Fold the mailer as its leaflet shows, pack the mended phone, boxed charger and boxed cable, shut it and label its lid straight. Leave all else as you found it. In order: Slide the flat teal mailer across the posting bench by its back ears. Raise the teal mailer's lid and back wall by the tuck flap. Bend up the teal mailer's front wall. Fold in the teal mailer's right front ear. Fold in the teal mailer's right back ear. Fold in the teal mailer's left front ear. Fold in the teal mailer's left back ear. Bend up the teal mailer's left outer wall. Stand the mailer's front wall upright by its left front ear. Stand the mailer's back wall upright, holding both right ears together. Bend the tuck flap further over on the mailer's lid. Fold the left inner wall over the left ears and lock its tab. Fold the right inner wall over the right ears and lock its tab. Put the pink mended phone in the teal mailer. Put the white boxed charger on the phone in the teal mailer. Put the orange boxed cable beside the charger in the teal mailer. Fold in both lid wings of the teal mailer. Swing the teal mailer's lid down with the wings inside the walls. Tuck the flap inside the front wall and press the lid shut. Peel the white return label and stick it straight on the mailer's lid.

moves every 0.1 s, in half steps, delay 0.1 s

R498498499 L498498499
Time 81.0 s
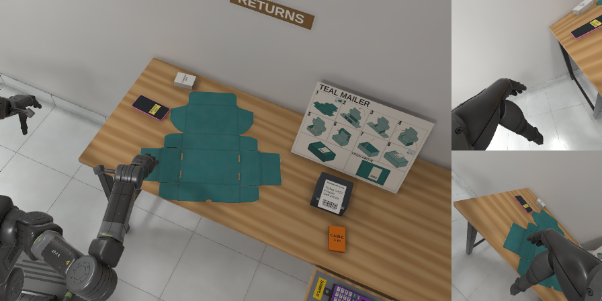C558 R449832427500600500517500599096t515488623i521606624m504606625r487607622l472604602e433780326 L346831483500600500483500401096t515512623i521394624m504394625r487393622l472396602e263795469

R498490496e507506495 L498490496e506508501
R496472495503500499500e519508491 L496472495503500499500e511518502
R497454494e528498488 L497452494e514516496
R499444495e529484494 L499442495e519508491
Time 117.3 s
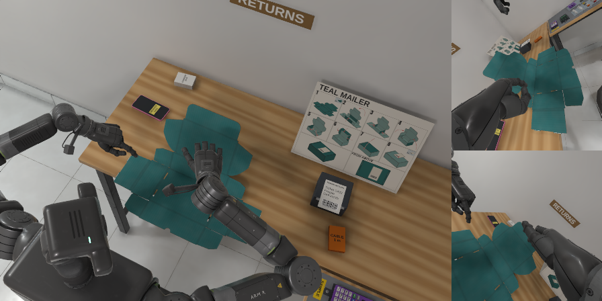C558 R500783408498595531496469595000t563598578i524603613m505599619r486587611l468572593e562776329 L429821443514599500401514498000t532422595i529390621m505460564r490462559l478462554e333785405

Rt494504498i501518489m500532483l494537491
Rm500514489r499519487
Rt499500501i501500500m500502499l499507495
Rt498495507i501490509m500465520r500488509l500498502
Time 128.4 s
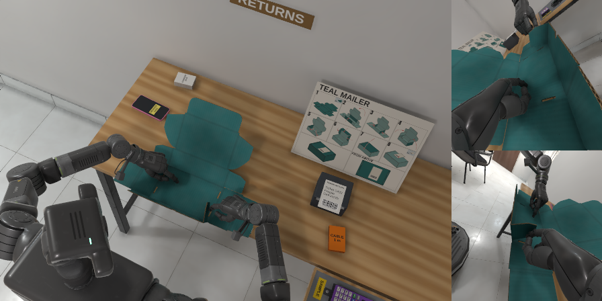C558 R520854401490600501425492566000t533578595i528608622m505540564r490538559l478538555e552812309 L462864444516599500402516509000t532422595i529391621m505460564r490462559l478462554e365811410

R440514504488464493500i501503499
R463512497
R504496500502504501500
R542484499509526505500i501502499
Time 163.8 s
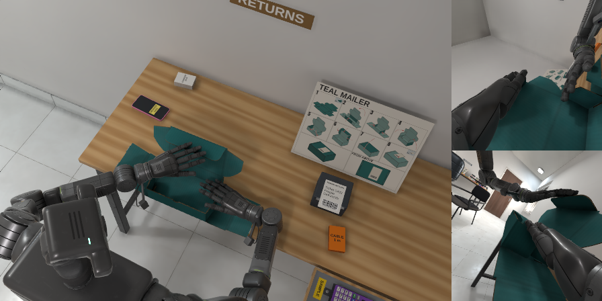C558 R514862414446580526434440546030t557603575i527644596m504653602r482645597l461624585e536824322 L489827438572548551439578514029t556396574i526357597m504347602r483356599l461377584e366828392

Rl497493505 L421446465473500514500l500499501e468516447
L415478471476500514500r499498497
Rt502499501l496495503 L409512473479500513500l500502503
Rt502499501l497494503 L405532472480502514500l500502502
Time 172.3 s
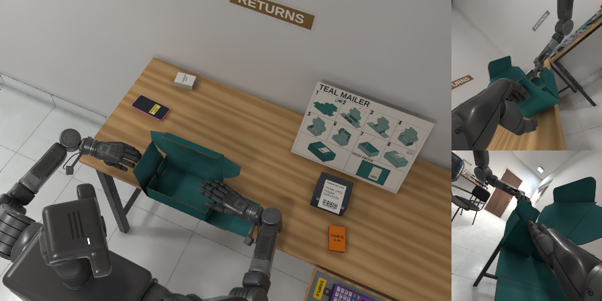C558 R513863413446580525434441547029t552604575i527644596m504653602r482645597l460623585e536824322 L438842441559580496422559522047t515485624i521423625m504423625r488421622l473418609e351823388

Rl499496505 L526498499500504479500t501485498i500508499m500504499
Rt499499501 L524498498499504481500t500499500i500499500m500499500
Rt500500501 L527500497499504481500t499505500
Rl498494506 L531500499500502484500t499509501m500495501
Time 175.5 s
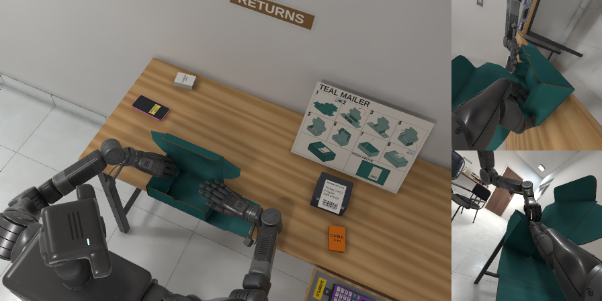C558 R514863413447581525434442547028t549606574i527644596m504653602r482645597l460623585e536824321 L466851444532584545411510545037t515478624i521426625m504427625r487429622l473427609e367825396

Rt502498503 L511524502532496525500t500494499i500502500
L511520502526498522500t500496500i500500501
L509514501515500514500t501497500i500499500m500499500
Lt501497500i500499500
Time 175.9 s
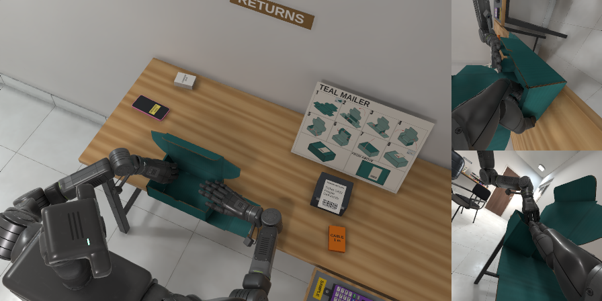C558 R514863413447581525434442547028t549606574i527644596m504653602r482645597l460623585e536824321 L466854445517576562410486542036t515479624i521427625m504429625r487431622l473429609e370826396

Rt502497502 Lt500497500
Rt501498502l500493507 Li500499500
Rt500498503 Lt500495499
L501504503t501485497i500505499m500502499
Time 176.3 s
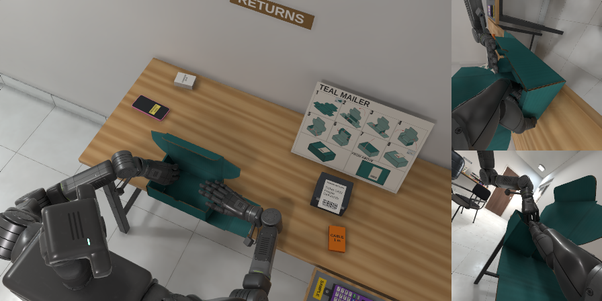C558 R514863413447581525434442547028t549606574i527644596m504653602r482645597l460622585e536824321 L467855445516575564411483542039t515481625i521426625m504428625r487431622l473429609e371826396

Rt500499503 L499504502499500502500t502477495i500509499m500505499
L499504502t502477494i500510498
Lt502478494i500510498m500505499r500501500l500502500
Rt502498502 L503502499t502478493i500510498m500504499r500503500l500503500
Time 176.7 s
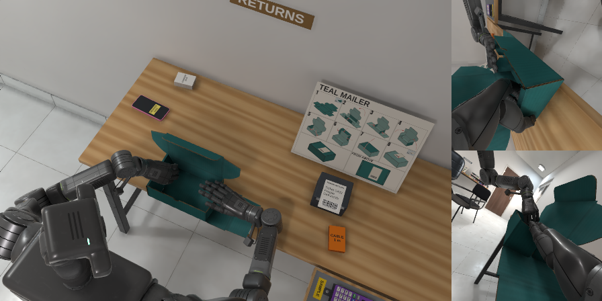C558 R514863413447581525434442547027t549606574i527644596m504653602r482645597l460622585e536824321 L466855445515575565411482541029t515475624i521430625m504432624r487431622l473429609e370826396

Rt502497502 L504502498t502478493m500504499
Rt503497502 L505502496499500502500t503477493i500508499r500503500l500502500
Rt504497502 L506502497t503477493i500507499m500503500l500502500
Rt503498503 L507502495t503476492i500508498m500503500r500502500l500503500
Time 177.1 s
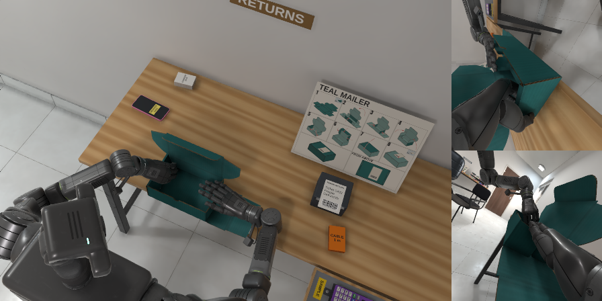C558 R513863413447581525434442547028t549606574i527644596m504653602r482645597l460622585e536824321 L465855446514575565411481541019t514470623i521436624m504436623r487434622l472432609e370826396

Rt504497503 L506502494497502501500t503475491i499509497m500504499r500503500l500503500
Rt501498503 L506502494t504474490i499509497m500504499r500504500l500504500
Lt504480492i499510497m500504499
L505502496t504479491i500510497m500504499r500503500l500503500
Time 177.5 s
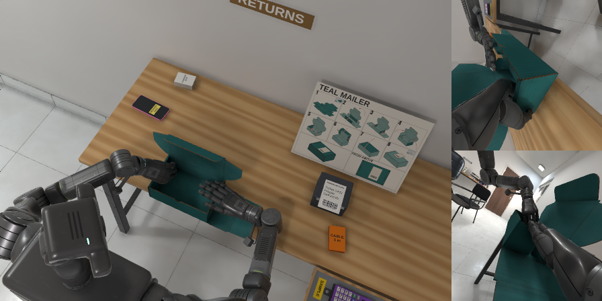C558 R514863413447581525434442547028t551605574i527644596m504653602r482645597l461622585e536824321 L464855446513575565411480541006t514461621i521440623m504441622r487438622l472436609e369826396

L504502498499500502500t504478490i500511496m500504499
Lt505476489i500512496m500505499r500502500l500502500
Rl499494507 L503504499i499513496r500502500l500502500
L501504498t505476489m500506498r500502500
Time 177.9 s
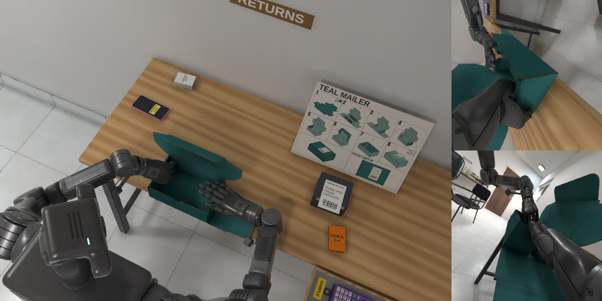C558 R514863413447581525434442547028t550605574i527644596m504653602r482645597l461622585e536824321 L464855446513575565411480541005t514461622i521441623m504442623r487441622l472439609e369826396

L500504500499502502500t504475489m501506498r500502500l500502500
Li500514495m501507498r500502500
L500504500499500502500t504477490i500513495
Lt504480492i500512496
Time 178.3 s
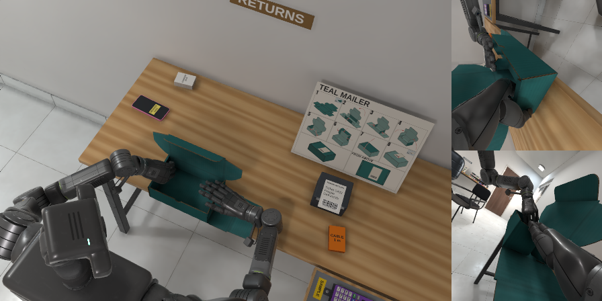C558 R514863413447581525434442547028t550605574i527644596m504653602r482645597l460624584e536824321 L464855446513575565412479542004t514460622i521440624m504442624r487443622l472441609e369825397

Lt503482493i499511496m500506497
Lt503485494i499509497
L499506502496500495500t503487495i499508498m500504498
Rl499492508 L499508502491500483500t503488496i500507498
L496510502484500472500t503489496
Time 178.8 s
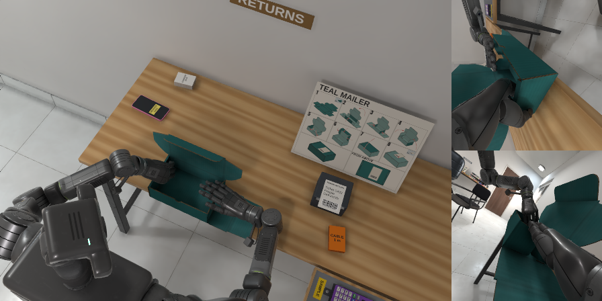C558 R514863413447581525434442547028t550605574i527644596m504653602r482645597l460624584e536824321 L464855446515575564411482542005t515461623i520441625m504442624r487443622l472441609e369825396

L494514503482500467500i500505498r501503499
L493516505481500466500t504489496
L493518505483500469500t504488496m500505498
Rt501498503 L494524506485500475500t505486495i500505498m500506497r500505498l501502499
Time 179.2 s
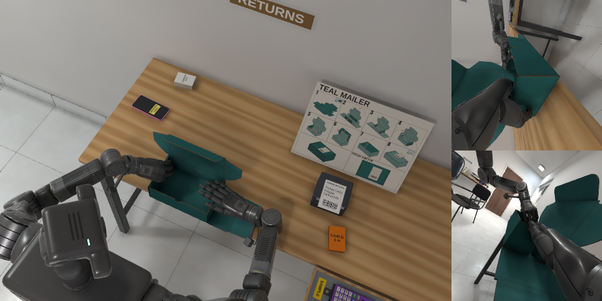C558 R514863412447581525434442547028t550605574i527644596m504653602r482645597l460623585e536824321 L464856446533576556410507543005t513462623i521442624m504442624r488441622l472440610e363826393

L494532506t506484494r500506497l501504499
L495540504493498496500i500504499
Rl500493507 L495546504t505481493i500507498m501504499r501506498l501504499
L495550504t506480492i499508497m501505499r501505498
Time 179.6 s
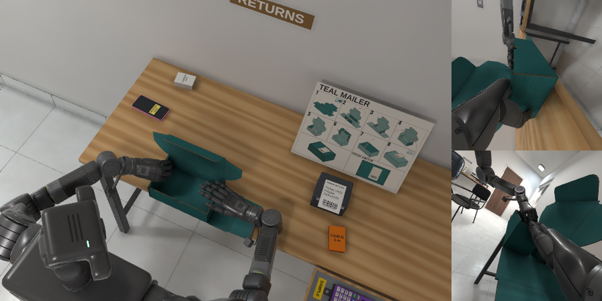C558 R514863412447581525434442547028t549606574i527644596m504653602r482645597l459623585e536824321 L464857446540574554411517543004t511462622i521443624m504442624r486440622l471437610e361826391

Ll502505499
Rl501493507 Lt507481493i499507498l502505499
Lt507482493i500506498r501505498
hold
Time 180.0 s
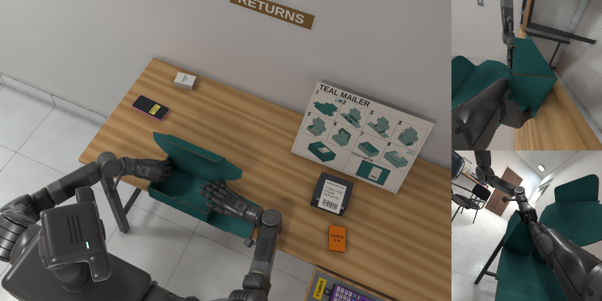C558 R514863412447581525434442548028t549606574i527644596m504653602r482645597l460622586e536824321 L464857446540575554411518542004t509461622i520444624m505441624r487439622l471437610e361826391

Rl500493507 Lt507485495i500505498m500504499r501504499l502504499
R495516501495500501500 L498532503t503494498i500502499m500502499r500502500l501502500
R494504503495500504500 L502518501t500501500i499500500m500499500r499500500l500499500
R491488499496500507500l501493507 L505508499496502502500i500499500r500499500l500499500
R487468490499500506500 L508498498496502502500t501501500i500498500m500498500r500498500l500498500
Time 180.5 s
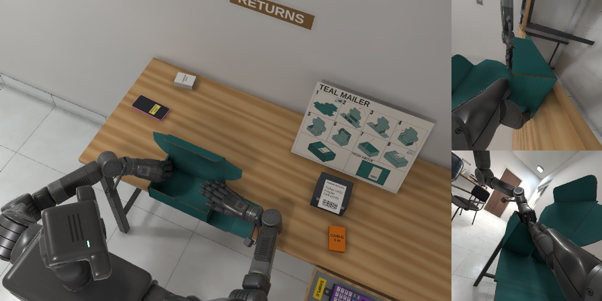C558 R513862413445580525435441548029t550604576i527644596m504653602r482645597l460620588e536825321 L465858446538576552410517541007t508464622i520443624m505441624r486439622l471436610e361826391

R490458466499504502500t499501500 L507492495496502507500t501501500i500497500m500497500r500497500l500497500
R497454442499510497500t503501498l500504497 L507490492494502510500t501503500i500495500m500495500r500495500l500495500
R506468418499518495500t505500498l500507494 L506490490492502514500t504511501i500488501m500489500r501491499l501491499
R513482406499524490500l499507493e523488365 L505490491491500516500t506520501i501480500m500485500r501488499l501487499
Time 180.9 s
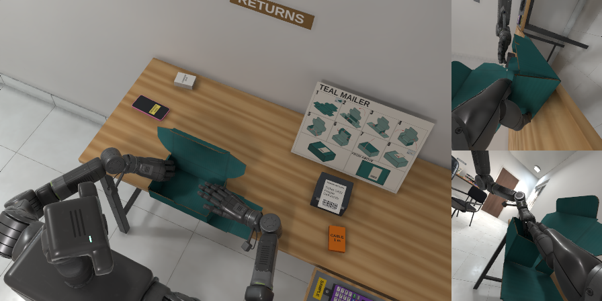C558 R512855405446580527438441551029t552604576i527644596m504653602r482645597l461618591e538826311 L466857445534580549410513542017t509468623i520437624m505436625r487435622l471432610e363826393

R517492399499528490500t502500499 L504492493491500516500t507526500i501474499m500484500r501484500l501486499
R516494401499528490500t501500499 L503494495489500515500t504522501i501472498m500483501r500486501l501485500
R516496401499528490500 L503498495489500515500t501514500i501476498m500487501r500485500l501487499
R516498405500528488500t501500500 L503498495491500516500i500495500m500487500r500489499
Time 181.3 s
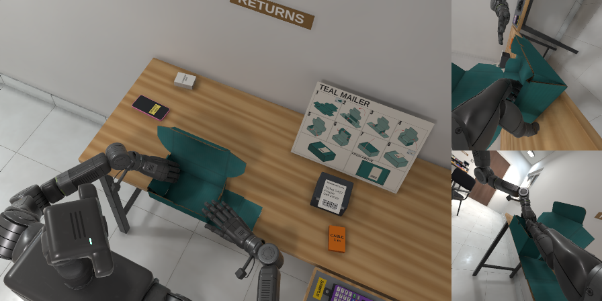C558 R516853385458584536444446563029t555604574i527644596m504653602r482645597l460623585e541822283 L467856443526587543409507541069t516495624i521405624m504416625r487417622l472413610e367824397

R513502415497528489500t501500500 L503498495491500516500t499502500i500506502m499490500l501495498
R510508427496528491500 L503496495491500516500m499493499
R504516445493528492500t501500500 L505498496489500515500i500505501
R497522461491530495500e494460448 L505500496489500515500
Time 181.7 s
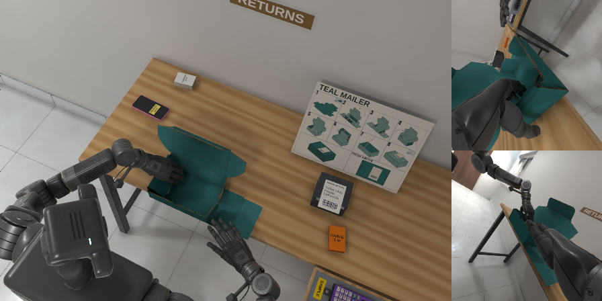C558 R520854369472587542455450574030t556604574i527644596m504653602r482645597l460623585e539812260 L467856442516591537409499541078t515499624i521407625m503404625r487408621l473408608e371822401

R493528477489532496500e505464468 L505500496491500516500m501502500
R489532487489532496500t499500500e507474483 L505502496491500516500m501504500
R487534495490530497500e482506487 L505502496491500516500
R486532496489530498500t498501500e437544482 L504502498490500513500r500500501
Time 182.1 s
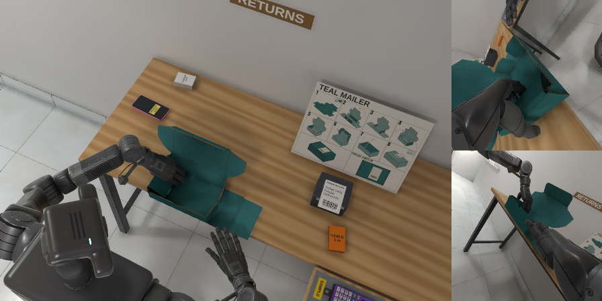C558 R519860364484590540471457586030t558603574i527644596m504653602r482645597l460623585e539806252 L468856440506595531409492541076t515499624i521408625m504406625r487408621l473408608e376820404

R486532496489532498500e394574480 L502502497492500514500m500502501
R487534495488534497500t498501500e371580483 L499504497493500512500
R490534494487534495500 L499506497495500509500l499498499
R490534494487532495500t501499500 L498508499496500507500
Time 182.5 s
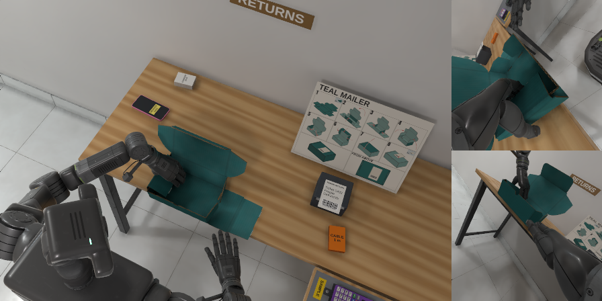C558 R517867363493593535490464593029t556604574i527644596m504653602r482645597l460623585e522817248 L468857439498597526410487542075t515499624i521408625m504408626r487408622l473408608e381819407

R489534496489532496500t500499500 L497512501l499497499
R490534497488532497500t500500501 L496514502500500504500
R493524496492522498500 L496512502
R497512498497510498500 Lt501499500
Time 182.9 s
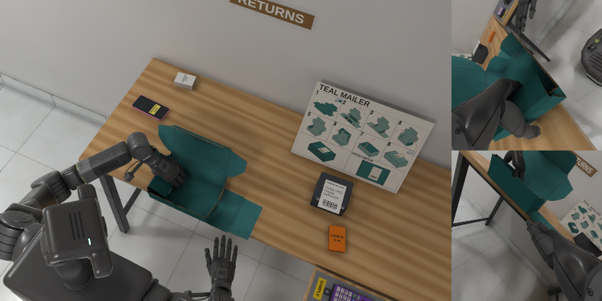C558 R515874362502596528511472595030t556604575i527644596m504653602r482645597l460623585e496828250 L468858439495597525411485542076t515499624i521408625m504409626r487408622l472406607e382818407

R500502500498502499500 Lt501498500l500501500
hold
Rt500500499
R501500503 Ll500501501
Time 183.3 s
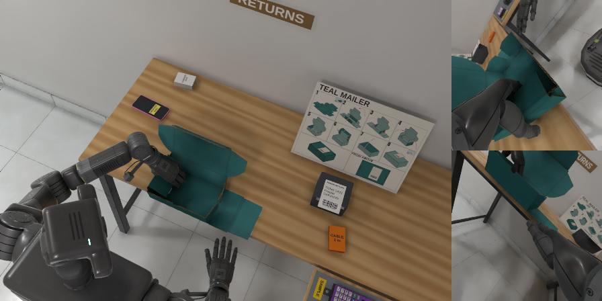C558 R515874361503596527513473595030t555604575i527644596m504653602r482645597l460623585e490829251 L468858439495597525411485542075t515498624i521408625m504409626r487408622l472406607e382818407

Ll501501501
R502492504503494499500 Lt500500501l501502501
R509478505506478501500 Ll501501500
R514464508511466502500 Li501501501
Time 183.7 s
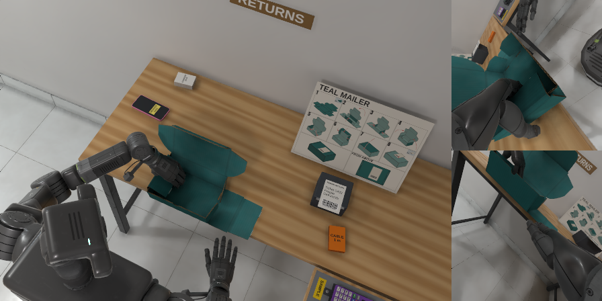C558 R515873362503596529510471595030t555604574i527644596m504653602r482645597l460623585e492829251 L468858439495597524411485542075t515499624i521408625m504409626r487408622l473406608e382818407

R517458507514462504500 L499508502
R514458508514462504500 Lt501500500l500502501
R513458510513460505500e668402514 Lt500495500i500504500m500501499r500506499l499502501
R513460510511462504500e657394532 Lt500493501i500504500m500502500
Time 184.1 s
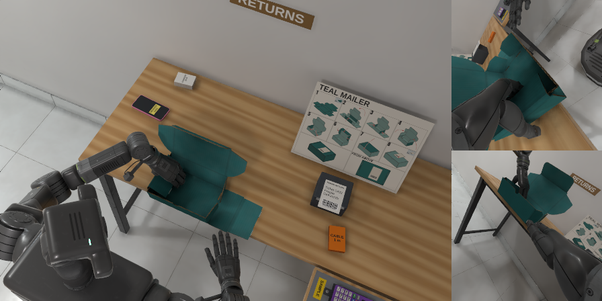C558 R517865363492593537485463592030t555604574i527644596m504653602r482645597l460623585e521817248 L468858439495597524411485543077t515500625i521409626m504409626r487408622l473408608e382818407

R515466506510468503500e611414532 Ll500501500
R512472507508472502500e551460520 Ll500501500
R510468515509472505500e510504515 Lt500496500
R505464524509468508500e498530524
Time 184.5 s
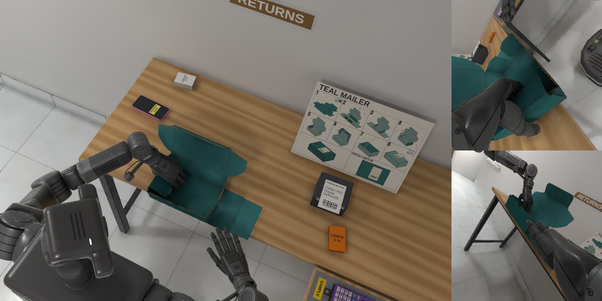C558 R520859365482590540466457583030t555604574i527644596m504653602r482645597l460623585e543801253 L468858439495597524411485543071t515496625i521410625m504410626r488414621l473409609e382818407

R503464539505468512500 Lt500499500i500502500m500499500
R497468556499470518500 Lt500501500
R492474577491474523500 Lt500502500i500501500
R488480592485476526500 Lt500502500
